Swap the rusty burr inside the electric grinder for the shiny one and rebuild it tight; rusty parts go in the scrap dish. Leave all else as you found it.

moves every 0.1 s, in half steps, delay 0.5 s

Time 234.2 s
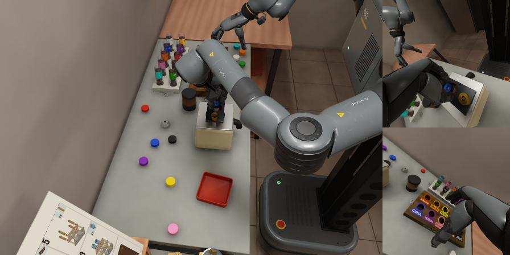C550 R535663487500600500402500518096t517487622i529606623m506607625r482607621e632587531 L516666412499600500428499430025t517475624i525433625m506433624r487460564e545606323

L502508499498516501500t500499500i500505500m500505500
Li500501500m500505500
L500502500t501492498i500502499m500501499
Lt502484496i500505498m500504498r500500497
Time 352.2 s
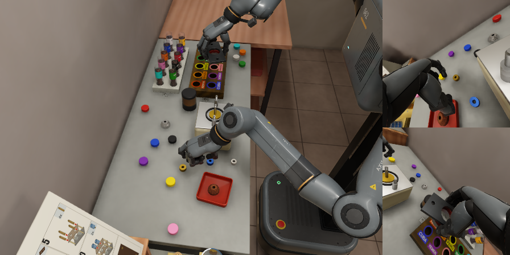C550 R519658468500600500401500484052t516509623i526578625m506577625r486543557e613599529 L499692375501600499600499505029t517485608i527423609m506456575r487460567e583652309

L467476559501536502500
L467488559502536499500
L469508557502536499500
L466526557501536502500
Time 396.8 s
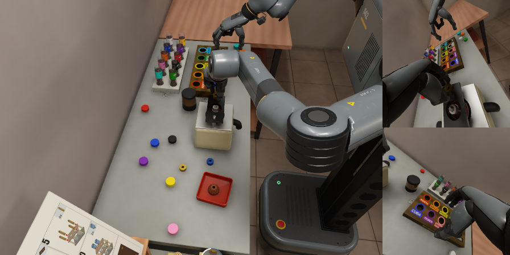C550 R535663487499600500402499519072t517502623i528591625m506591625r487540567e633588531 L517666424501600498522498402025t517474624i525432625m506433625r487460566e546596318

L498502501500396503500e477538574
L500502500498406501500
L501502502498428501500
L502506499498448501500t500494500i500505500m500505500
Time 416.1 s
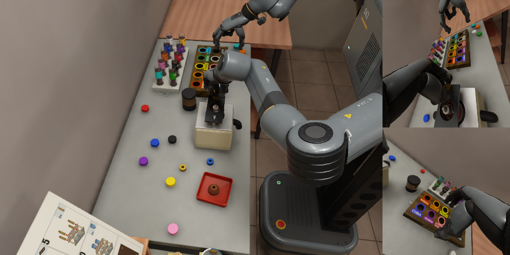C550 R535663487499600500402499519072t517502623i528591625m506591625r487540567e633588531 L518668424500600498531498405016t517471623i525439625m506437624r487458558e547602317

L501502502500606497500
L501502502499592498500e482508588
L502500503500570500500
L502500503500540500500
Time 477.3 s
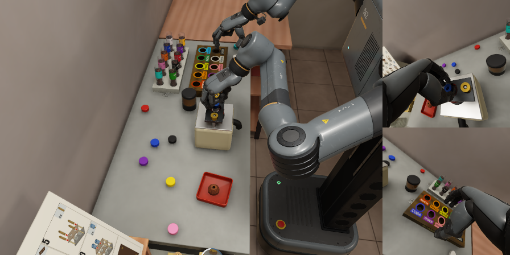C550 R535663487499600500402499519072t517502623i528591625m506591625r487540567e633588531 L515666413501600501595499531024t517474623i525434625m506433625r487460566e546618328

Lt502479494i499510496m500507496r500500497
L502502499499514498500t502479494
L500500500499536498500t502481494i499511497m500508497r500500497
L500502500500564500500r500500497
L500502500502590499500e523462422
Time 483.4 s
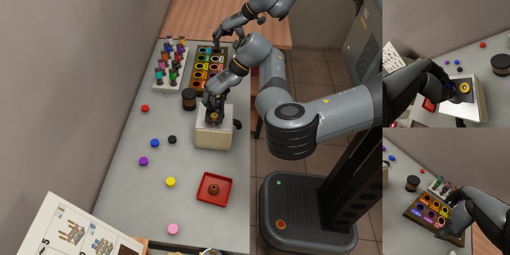C550 R535663487499600500402499519072t517502623i528591625m506591625r487540567e632588531 L515667413500600500595500533017t517470623i525437624m506437624r487460564e542607331

L501502502502602499500r500499497e522452470
R500502503 L501502502502594499500
L501502502502578499500e499442511
L500502503500566497500r500499499
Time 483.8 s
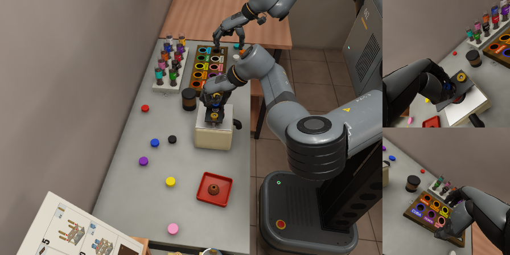C550 R535663487499600500402499519072t517502623i528591625m506591625r487540567e632588531 L515667413501600500594499465016t517470624i525437624m506438624r487460561e547600317

L498502501499560498500
L500502503500562500500e488508517
L501502504500568500500e488550507
L502502503500570497500e484572512
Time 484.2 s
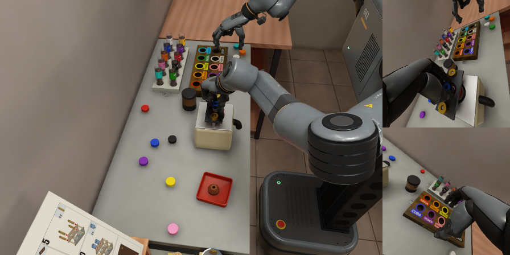C550 R535663487499600500402499519072t517502623i528591625m506591625r487540567e633587531 L516667413500600499547499412016t517470623i525437624m506438624r487459558e552591310

L502502503500580497500
L502500503499596498500
L502500503499606498500
L501500502499612498500e466528593
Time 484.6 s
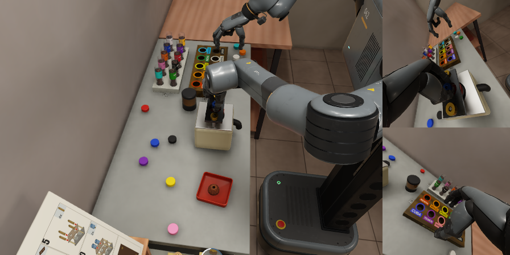C550 R536663487499600500402499519072t517502623i528591625m506591625r487540567e633587531 L515667413499600499503499400016t517471624i525438624m506438624r487458557e550584314

R500500500 L503500500499612498500
L503500500499610498500e476506602
L502498499498598497500t500490498i500504499m500503499
L502498499497576500500t500501500i500501500m500501500e492494565
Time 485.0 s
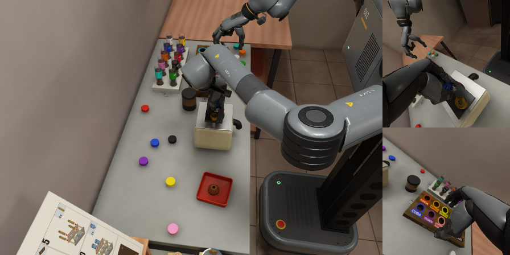C550 R535663487499600500402499519072t517502623i528591625m506591625r487540567e633587531 L515667412499600499443499418016t517470624i525438624m506438624r487458557e545597320

L503498500497548500500i500499500m500499500
L502494499497522500500t500501500i500498500m500498500
L502494499498494501500t499501500i500498500m500497500
R499500498 L502496499498468501500t500501500i500497500m500497500
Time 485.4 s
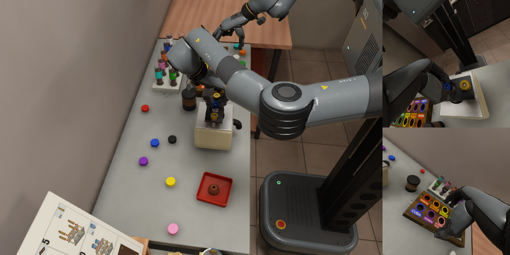C550 R535663487499600500402499519072t517502623i528591625m506591625r487540567e633587531 L515667412499600501401500485016t517470624i525437625m506438624r487458557e539601340

L502498499498440501500
L502496499500412500500t500501499e509490430
L502496499500396500500
L502496499500392500500
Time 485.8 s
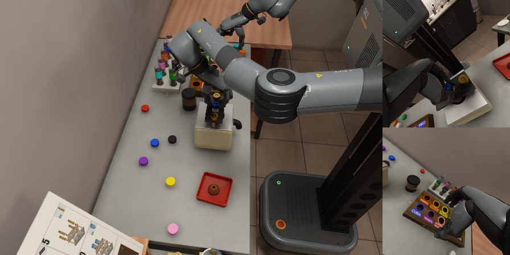C550 R535663487499600500402499519072t517502623i528591625m506591625r487540567e633587531 L516667412500600500401500514021t518473624i525436625m506436624r487458557e538600349

L503496500501392502500t500499500r500501503e530474408
L501498502501390502500m500499500r500501505
L501498502501398502500i500499500r500502506
R501500502 L500498503501414502500t499500500r500501506e528448455
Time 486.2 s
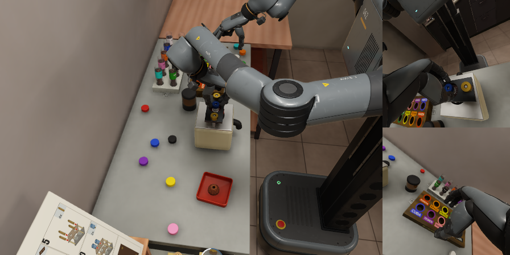C550 R535664487499600500402499519072t517502623i528591625m506591625r487540567e632588531 L516666413499600499407499463024t518475624i525433625m506434624r487458557e539599340

R501500502 L498500501501422502500
L498500501501428502500r500500503
L500500500501436502500e515468486
L500500500501440502500m500499501
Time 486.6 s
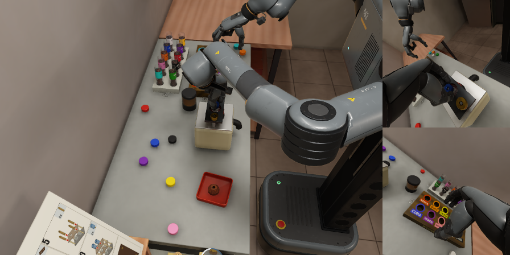C550 R535663487499600500402499519072t517502623i528591625m506591625r487540567e632588531 L516665412500600498462498408024t518474623i525433625m506434624r487459561e545594321

L501500502501440502500
L500500500501428502500
R499500498 L497498500501416502500e496544495
L498498501501406502500
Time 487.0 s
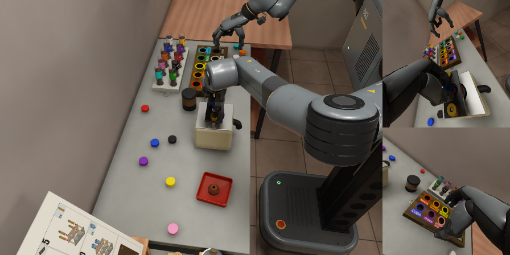C550 R535663487499600500402499519072t517502623i528591625m506591625r487540567e633588531 L515665413501600499517499402025t517474623i525432625m506433624r487460566e550585314

L498498501501398502500e472530539
L498500501500394503500
L498500501500392503500
L498502501500404503500e464528581
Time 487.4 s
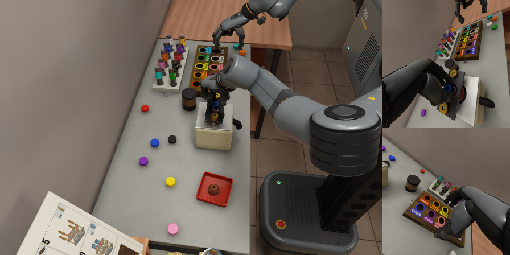C550 R535663487499600500402499519072t517502623i528591625m506591625r487540567e633587531 L516665413501600499562498422025t517474623i525432625m506432625r487460566e551587311

L500502500498426501500
L500504497497448500500t500496501i499505500m500506500
L500510497497470500500
L500510500500486500500t500495500i499506500m500506500
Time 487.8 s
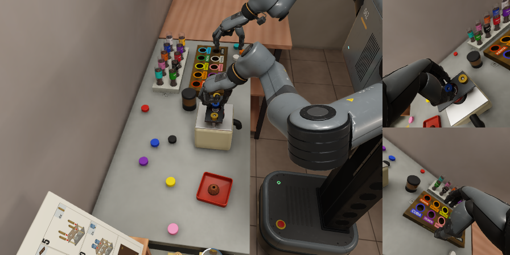C550 R535663487499600500402499519072t517502623i528591625m506591625r487540567e632588531 L515665413501600501599499487025t517474623i525432625m506432625r487460566e546594318

Lt500500499i499506500m500506500
Lt500494499i500502500m500502499
Lt501487497i500505498m500505497r500500499
Lt502479494i499507497m500507496r500500497
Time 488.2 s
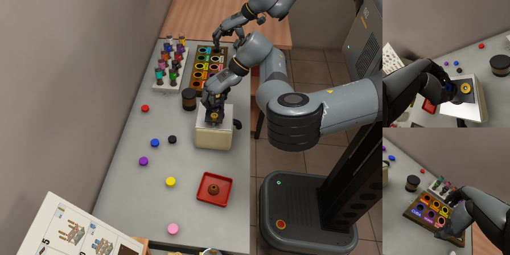C550 R535663487499600500402499519072t517502623i528591625m506591625r487540567e632587531 L515666413500600501593499536022t517473624i525434625m506435625r487460566e541600331

Lt502478493i499508497m500508496e502514499
L501500502i499509497m500509497r500500497e506548495
R500500500 Lt502480494m500509496r500500497e512574493
Li499510497e518584496
L500500503r500500497e523586500
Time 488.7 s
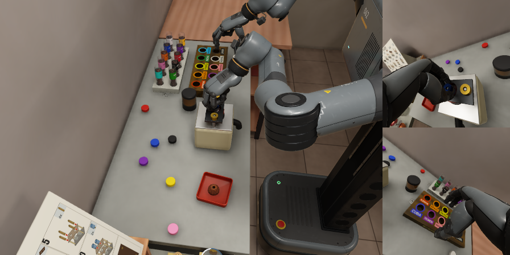C550 R535663487499600500402499519072t517502623i528591625m506591625r487540567e632587531 L515667413500600501592499539018t516472624i525438625m506438625r487460566e541601333

Le526582505
Lr500499497e530580509
L500498503e532578515
Le536576520
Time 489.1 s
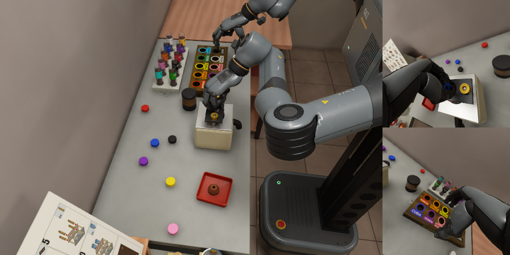C550 R535663487499600500402499519072t517502623i528591625m506591625r487540567e632588531 L515667413500600501592499539016t516470624i525438625m506438625r487460562e542610332

Lr500499499e531558517
hold
hold
L500498503500524500500r500499499
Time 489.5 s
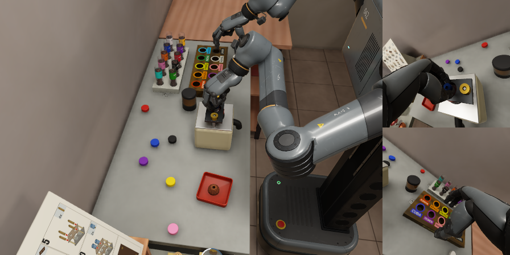C550 R535663487499600500402499519072t517502623i528591625m506591625r487540567e632587531 L515667413501600500592499540016t516470624i525438625m506438625r487460559e548628333

L500500503500550500500
L500500503500578500500
L501500504502598499500
L501500504502610499500e519450407
